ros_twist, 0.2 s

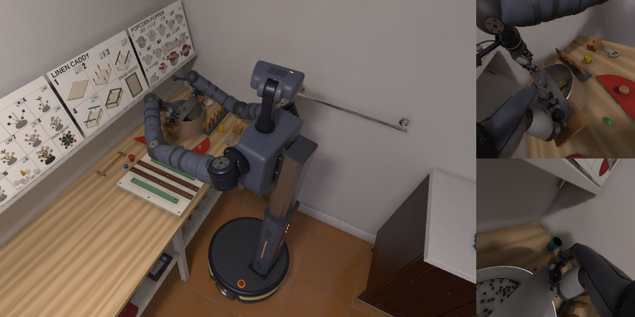R 701 -283 999, 0 0 -100, 57 -82 0, 20, tips 10 29 124, 24 61 124, 5 67 125, -10 42 56, -22 42 51. L 637 -38 999, 1 -1 -100, -10 100 -1, 19, tips 20 -30 124, 24 -65 126, 5 -63 125, -10 -43 56, -22 -41 51. Base. Camera -334 761 2090, 36 -56 -75, -79 -60 7

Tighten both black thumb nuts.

right_twist: {linear: {x: 0.000, y: 0.000, z: 0.000}, angular: {x: 0.00, y: -0.01, z: 0.18}}
right_gripper: {position: 0.006}
right_thumb: {thumb_x: -0.081, thumb_y: -0.145, thumb_z: 0.065}
right_index: {index_x: 0.015, index_y: 0.051, index_z: 0.023}
right_middle: {middle_x: 0.007, middle_y: 0.075, middle_z: 0.035}
right_ring: {ring_x: 0.000, ring_y: 0.000, ring_z: 0.000}
right_little: {little_x: 0.000, little_y: 0.000, little_z: 0.000}
left_twist: {linear: {x: 0.000, y: 0.000, z: 0.000}, angular: {x: 0.00, y: 0.00, z: 0.00}}
left_gripper: {position: 0.004}
left_thumb: {thumb_x: 0.000, thumb_y: 0.000, thumb_z: 0.000}
left_index: {index_x: 0.000, index_y: 0.000, index_z: 0.000}
left_middle: {middle_x: 0.000, middle_y: 0.000, middle_z: 0.000}
left_ring: {ring_x: 0.000, ring_y: 0.000, ring_z: 0.000}
left_little: {little_x: 0.000, little_y: 0.000, little_z: 0.000}
cmd_vel: {linear: {x: 0.000, y: 0.000}, angular: {z: 0.00}}
